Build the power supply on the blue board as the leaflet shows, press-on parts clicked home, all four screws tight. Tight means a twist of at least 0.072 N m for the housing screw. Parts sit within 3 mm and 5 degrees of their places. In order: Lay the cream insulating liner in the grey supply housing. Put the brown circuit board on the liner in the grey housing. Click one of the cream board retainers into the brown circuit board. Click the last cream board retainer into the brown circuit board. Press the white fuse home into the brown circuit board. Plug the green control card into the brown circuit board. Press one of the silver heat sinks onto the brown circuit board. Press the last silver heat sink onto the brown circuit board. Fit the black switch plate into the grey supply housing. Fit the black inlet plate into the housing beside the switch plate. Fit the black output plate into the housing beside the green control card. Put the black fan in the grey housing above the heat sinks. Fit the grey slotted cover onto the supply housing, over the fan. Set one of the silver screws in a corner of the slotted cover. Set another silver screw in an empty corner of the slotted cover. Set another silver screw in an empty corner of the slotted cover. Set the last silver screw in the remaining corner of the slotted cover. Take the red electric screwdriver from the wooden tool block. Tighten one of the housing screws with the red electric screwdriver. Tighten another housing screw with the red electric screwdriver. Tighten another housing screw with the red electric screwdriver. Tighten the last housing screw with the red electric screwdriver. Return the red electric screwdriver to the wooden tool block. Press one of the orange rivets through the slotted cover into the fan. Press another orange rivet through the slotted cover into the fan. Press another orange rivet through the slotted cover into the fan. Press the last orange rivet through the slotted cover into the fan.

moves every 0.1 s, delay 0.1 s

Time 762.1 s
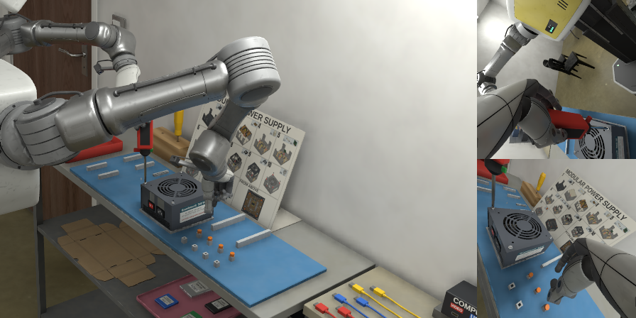C524 R500704618500600501533499594006t517535622i518567624m507547581r489544571e510588540 L447662653549587492505506600036t514479634i525426635m507426635r489427631e345626710

Lt501465490
Lt501465490r501504499
Lt501465490
Lt501465490
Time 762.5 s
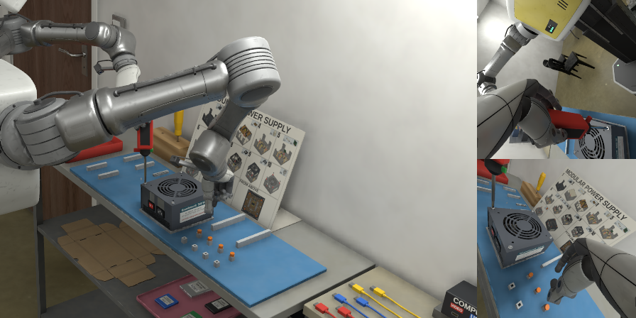C524 R500704618500600501533500594006t517535622i518567624m507547581r489544571e510588540 L447662653549587492505506600036t514479634i525426635m507426635r489427631e345626710

Lt501465490
Lt501465490
Lt501465490
Lt501465490
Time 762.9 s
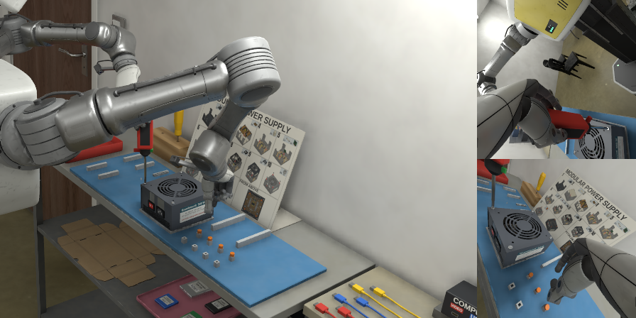C524 R500704618500600501533500594006t517535622i518567624m507547581r489544571e510588540 L447663653549587492505506600036t514479634i525426635m507426635r489427631e345626710

Lt501465490
Lt501465490
Lt501465490
Lt501465490
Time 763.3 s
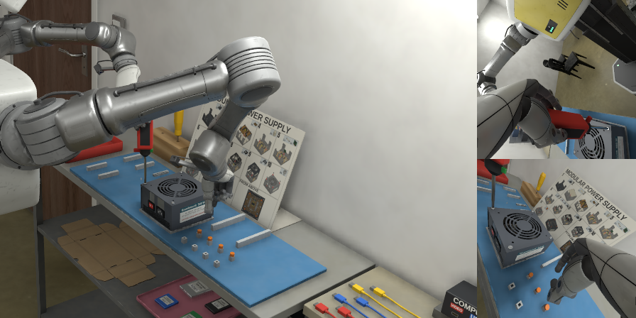C524 R500704618500600501533500594006t517535622i518567624m507547581r489544571e510588540 L447663653549587492505506600036t514479634i525426635m507426635r489427631e345626710

Lt501465490
Lt501465490
Lt501465490
Lt501465490
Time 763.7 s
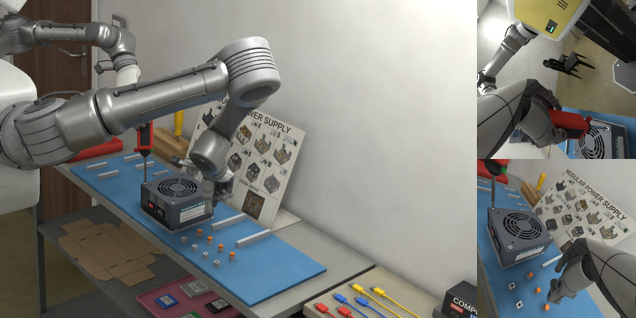C524 R500704618500600501533500594006t517535622i518567624m507547581r489544571e510588540 L447663653549587492505506600036t514479634i525426635m507426635r489427631e345626710

Lt501465490
Lt501465490
Lt501465490
Lt501465490
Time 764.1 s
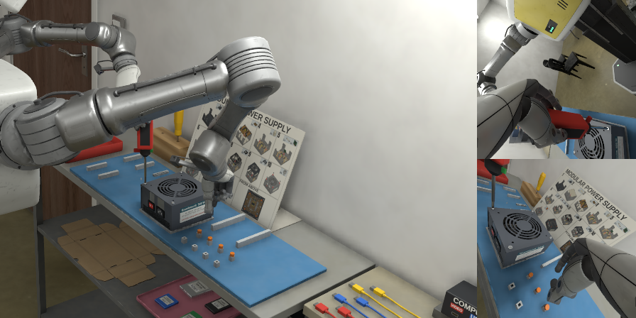C524 R500704618500600501533500594006t517535622i518567624m507547581r489544571e510588540 L447663653549587492505506600036t514479634i525426635m507426635r489427631e345626710

Lt501465490
Lt501465490
Lt501465490
Lt501465490
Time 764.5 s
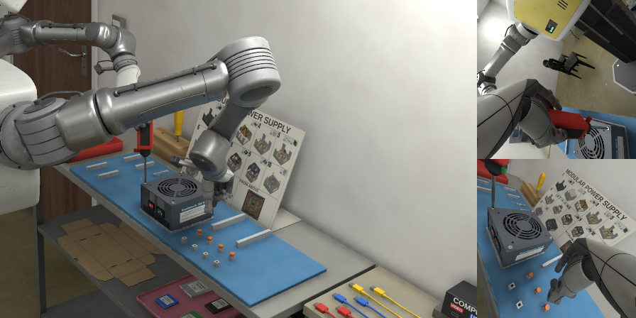C524 R500704618500600501533500594006t517535622i518567624m507547581r489544571e510588540 L447663653549587492505506600036t514479634i525426635m507426635r489427631e345626710

Lt501465490
L500502498t501465489
Lt501465489
L499502499t501465490
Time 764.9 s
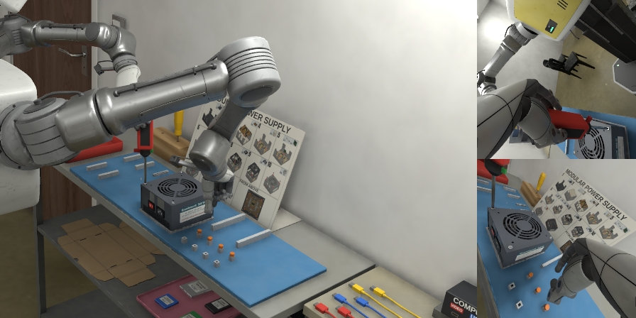C524 R500704618500600501533500594006t517535622i518567624m507547581r489544571e510588540 L447663653549587492505506600036t514479634i525426635m507426635r489427631e345627710

Lt501465490
Lt501465490
Lt501465490
Lt501466490r500504499
